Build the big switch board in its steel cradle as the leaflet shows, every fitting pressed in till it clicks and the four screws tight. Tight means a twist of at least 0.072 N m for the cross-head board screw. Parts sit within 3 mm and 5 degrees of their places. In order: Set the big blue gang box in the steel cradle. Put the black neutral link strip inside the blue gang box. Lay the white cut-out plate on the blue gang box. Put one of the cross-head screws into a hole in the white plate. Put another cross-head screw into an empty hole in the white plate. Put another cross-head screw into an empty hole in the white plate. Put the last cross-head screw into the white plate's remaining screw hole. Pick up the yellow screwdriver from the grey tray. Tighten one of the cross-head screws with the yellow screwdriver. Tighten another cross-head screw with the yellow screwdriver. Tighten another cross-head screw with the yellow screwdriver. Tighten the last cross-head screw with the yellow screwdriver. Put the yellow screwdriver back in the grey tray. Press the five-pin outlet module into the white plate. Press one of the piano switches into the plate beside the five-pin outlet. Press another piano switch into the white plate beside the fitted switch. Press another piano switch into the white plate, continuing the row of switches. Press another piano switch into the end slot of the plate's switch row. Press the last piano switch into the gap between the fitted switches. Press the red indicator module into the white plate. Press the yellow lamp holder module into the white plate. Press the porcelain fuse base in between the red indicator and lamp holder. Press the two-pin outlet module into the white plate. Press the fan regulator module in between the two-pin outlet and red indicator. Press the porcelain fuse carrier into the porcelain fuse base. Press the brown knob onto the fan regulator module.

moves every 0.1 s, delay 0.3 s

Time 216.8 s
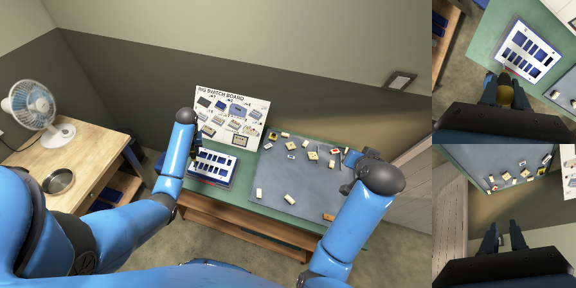C553 R618634340538562568413500549026e566651248 L476682372500600500600500507029e460643297

L500494500500488500500
L501494501500470500500
L502496502500452500500
L502498501500445500500
L502499501500444500500
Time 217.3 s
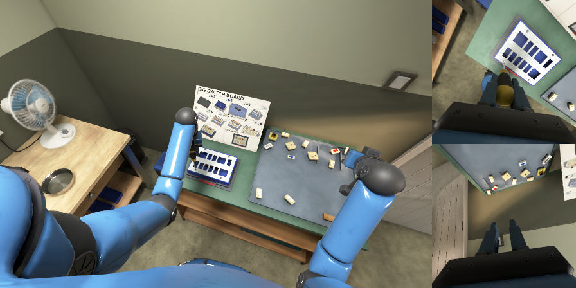C554 R618634339538562568413500549026e566651248 L476681372500600500599500515029e460643296

L501500502500444500500
L501500502500444500500
L500499502500444500500
L499499503500444500500
L499499503500443500500
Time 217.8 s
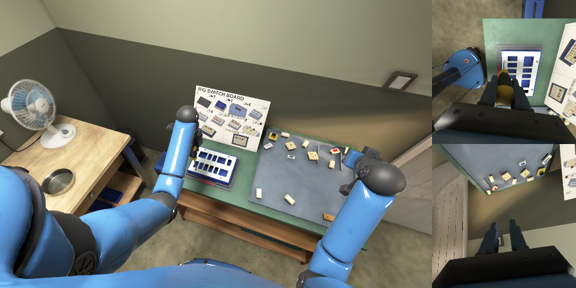C553 R618634339538562568413500549026e566651248 L477680373500600500540500592029e461642297

L499499502500443500500
L498500501500444500500
L497500501500444500500
L497499500500443500500
L498499500500443500500
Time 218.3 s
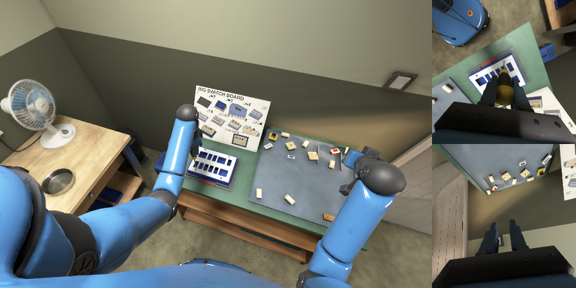C554 R618634339538562568413500549026e566651248 L477680374500600500438500578029e461642298

L498500499500444500500
L497500499500444500500
L497500498500443500500
L498499498500443500500
L499499497500444500500
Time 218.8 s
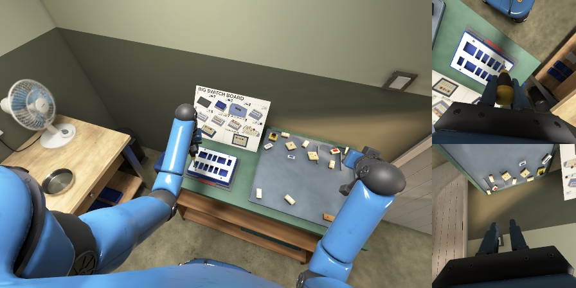C554 R618634339538562568413500549026e566651248 L476680374500600500402500482029e461642299

L499499497500444500500
L500499497500443500500
L500500498500447500500
L500503498500468501500
L500506499
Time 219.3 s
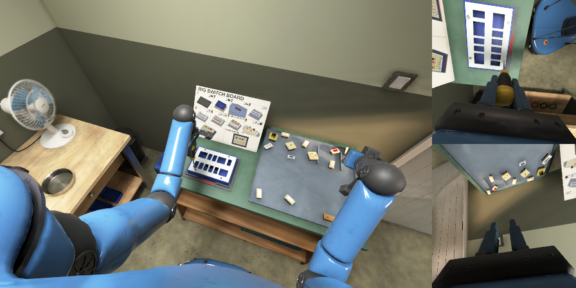C554 R618634339538562568413500549026e566651248 L475680373500600500471500404029e460642297

L500506500500498500500
L500504500500503500500
L500503501501523500500
L500503502500543500500
L500503502500551499500
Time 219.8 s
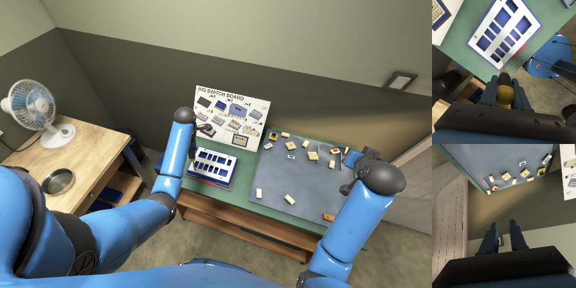C554 R618634339538562568413500549026e566651248 L475682373500600500521500402029e460643297

L500503502500553499500
L501503502500554500500
L502503502500554500500
L502503502500554500500
L502503501500554499500
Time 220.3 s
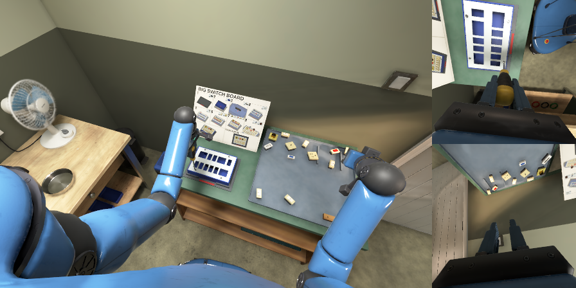C553 R618634339538562568413500549026e566651248 L475682374500600500450500413029e460643297

L502503501499553499500
L503503500499553500500
L503503499500554500500
L502503499500554500500
L502503499499553500500
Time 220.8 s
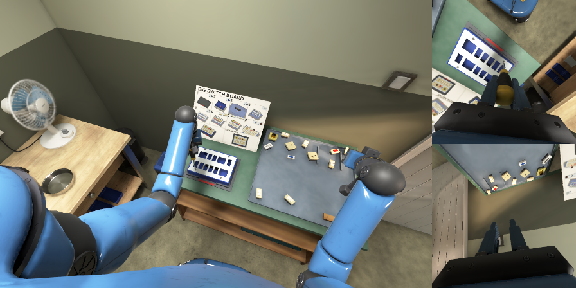C553 R618634340538562568413500549026e566651248 L476682375500600500400500497029e460642298

L502503498499554500500
L501503498499554500500
L501503497499554500500
L500503497500553500500
L500503497500553500500
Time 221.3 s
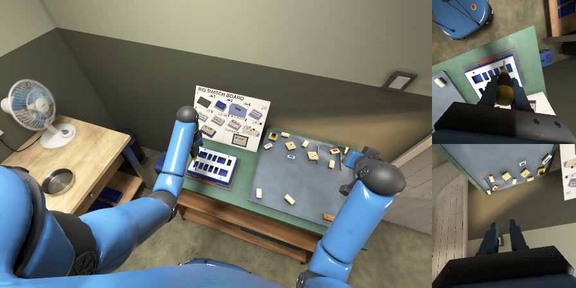C553 R618634340538562568413500549026e566651248 L477682374500600500444499583029e461642298

L499503497500554500500
L499503497500554500500
L499503498500554501500
L498503498500554501500
L498503499500553500500
